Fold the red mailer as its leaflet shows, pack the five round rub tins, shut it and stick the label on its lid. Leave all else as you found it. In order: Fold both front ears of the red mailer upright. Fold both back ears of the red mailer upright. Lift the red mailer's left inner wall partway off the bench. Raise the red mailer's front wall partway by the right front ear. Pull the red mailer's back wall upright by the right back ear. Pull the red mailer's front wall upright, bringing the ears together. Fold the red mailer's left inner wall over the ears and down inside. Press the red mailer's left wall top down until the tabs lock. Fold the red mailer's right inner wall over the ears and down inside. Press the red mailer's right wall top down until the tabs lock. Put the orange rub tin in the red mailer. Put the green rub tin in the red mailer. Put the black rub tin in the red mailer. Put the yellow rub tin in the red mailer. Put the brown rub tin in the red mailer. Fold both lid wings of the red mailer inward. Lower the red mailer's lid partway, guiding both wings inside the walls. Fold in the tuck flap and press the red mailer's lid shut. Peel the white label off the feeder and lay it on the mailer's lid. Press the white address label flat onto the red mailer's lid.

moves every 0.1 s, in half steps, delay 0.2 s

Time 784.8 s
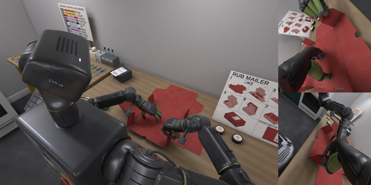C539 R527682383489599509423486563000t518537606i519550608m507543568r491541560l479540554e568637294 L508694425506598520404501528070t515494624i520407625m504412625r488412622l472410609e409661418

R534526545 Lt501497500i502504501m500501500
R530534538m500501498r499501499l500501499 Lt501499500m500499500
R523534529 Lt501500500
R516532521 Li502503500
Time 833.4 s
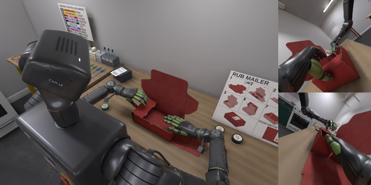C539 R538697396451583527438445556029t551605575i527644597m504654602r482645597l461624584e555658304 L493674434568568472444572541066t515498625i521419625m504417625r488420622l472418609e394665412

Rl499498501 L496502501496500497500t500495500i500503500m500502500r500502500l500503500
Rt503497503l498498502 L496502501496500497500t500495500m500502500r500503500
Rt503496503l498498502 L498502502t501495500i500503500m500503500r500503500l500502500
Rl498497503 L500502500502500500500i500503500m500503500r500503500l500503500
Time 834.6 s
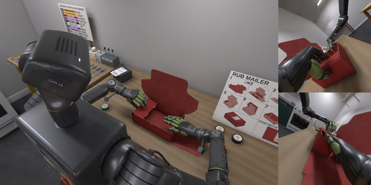C539 R538697396450583527438445556030t556604574i527644597m504654602r482645597l460621586e555658304 L493677434558578479436560547044t515487624i521429625m504427625r488431622l473428609e392662415

Rt504496504l500499501
Rt503497504 Lt501498500
hold
Rt504496504l499499501
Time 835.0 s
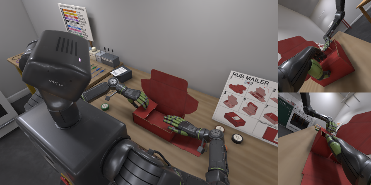C539 R539697396451583527438445556029t552605575i527644597m504654602r482645597l460622586e555658304 L494678434552583483432553550048t515485624i521422625m504422625r488421622l473419609e392660417

hold
L503498496
Rt504496504
Rt505495504 Lt501498501
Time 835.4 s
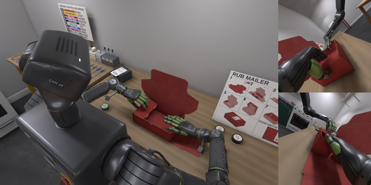C539 R538697396450583527438445556029t554605574i527644597m504654602r482645597l460623585e555658304 L494678434553583483432553550048t515485624i521422625m504422625r488421622l473419609e392660417

hold
hold
L500500498
Rt504496504
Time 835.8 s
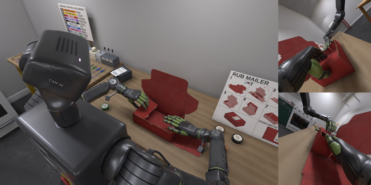C539 R539697397450583527438445556029t553605574i527644597m504654602r482645597l460623585e555658304 L494678433553583483432553550048t515485625i521422625m504422625r488421622l473419609e392660417

L500508498502500502500i500504500m500505500r500505500l500505500
Rt504496504 L502524498506500509500t500499499
L502540498513500517500i500504500m500505500r500506500l500505500
L502544498518500524500i500499500m500504500r500506500l500505500
Rt504496504l498498502 L502542498521500528500m500504500r500506500l500505500
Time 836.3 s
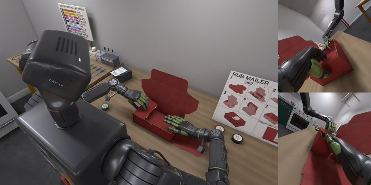C539 R539697397451583527438445556029t553604574i527644597m504654602r482645597l460623585e555658304 L494680433551584484431552551045t515484625i521424625m504425625r488424622l473422609e392660417

Rt503496504 L503534496523500531500t501492499i500503500m500501500r500502500
L501528496523500531500r500501499l500501500
Rt503496504l499498502 L500520498523500531500t501492500i500505500m500501500r500502499l500501500
Rt503497504 L500512500521500528500t500493499i500505499m500503499l500502500
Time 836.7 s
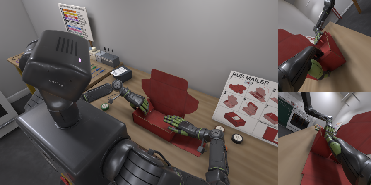C539 R539697396450583527438445556029t553605574i527644597m504654602r482645597l460623585e555658304 L494690433532595498423528557040t515482624i521425625m504429625r488431622l473429609e394658420

Rl499498503 L500504502518500526500t500492499i500506499m500504499r500501500l500503500
Rt502497504l499498503 L498500502513500519500t500492498i500506499m500505499r500501500l500504500
Rt503496504l499498503 Lt500493499i500506500
Rl499498502 L500498500502500502500t500493499i500506500m500504500r500501500l500503500
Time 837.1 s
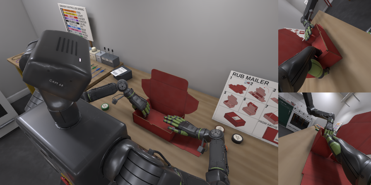C539 R539697396450583527438445556029t553605574i527644597m504654602r482645597l460623585e555658304 L493693434511598513419501559027t516472623i520431624m504431624r488432621l473431609e399655424

Rl499498501 L500498500t501492498i500506499m500504500r500501500l500503500
Rl498497503 L500498500t501490497i500507498m500505499r500501500l500503500
Rt504496503l497497503 Lt501489497i500507498m500505499r500501500l500503500
Rt503497503l497498501 Lt501489497r500501500
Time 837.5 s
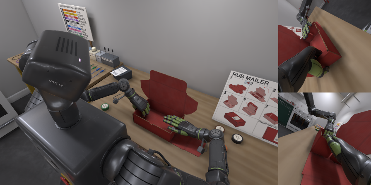C539 R538697396451583528438445556029t552605575i527644597m504654602r482645597l461624585e555658304 L493693434507598516419496559018t516468623i521435625m504435624r488433621l473434609e400654425

Lt501488497i500505499m500503500r500502500l500502500
Lt501486496i500505499m500503500l500502500
Rt502498503 Lt501485495i500506499m500504500r500502500l500503500
Rt501498503l497499500 Lt502484494i500506498m500504499r500502500
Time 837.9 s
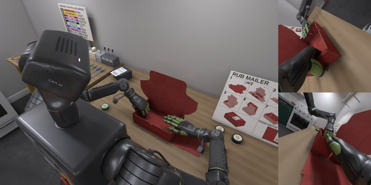C539 R538697397451583528438445555029t551605574i527644597m504654602r482645597l461622587e555658304 L492693435507598516419496559010t516465622i521441623m504440623r488435621l473438609e400654425

Rt500498503l497500500 L505496497496500501500t502482493i500507498m500504499l500503500
Rt500498503l497500499 L504496499489500504500t502483494r500502500
Rt500498503l498500499 L504498501483500505500t501485495i499506499l500502500
Rt500498503 L504498501482500507500t501486495
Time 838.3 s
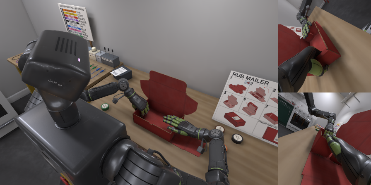C539 R538697396451583528438445555029t551605574i527644597m504654602r482645597l460622586e555658304 L492693435507599515419496559005t516463622i521443623m504443624r488437621l473441609e400654425

Rl498499499 L502496500487500506500t501487495i499505498r500501500
Rt501498503 L502498500i500505498r500501500
Li500506498m501505499
Rl498499499 L502498498498500500500t502487496r500501500
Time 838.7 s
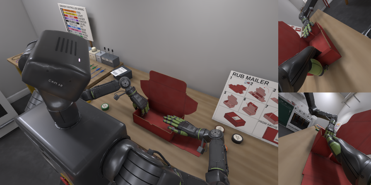C539 R538697396451583528438445555028t549606574i527644597m504654602r482645597l460623585e555658304 L492693435503600505419499559005t516463623i520443625m504443624r488439621l473443609e403653426

Rl498499499
Rl499499498 Lr500501500
R499500496l499500498e507492497 Lr500501500
R498458498l499501496e519480487
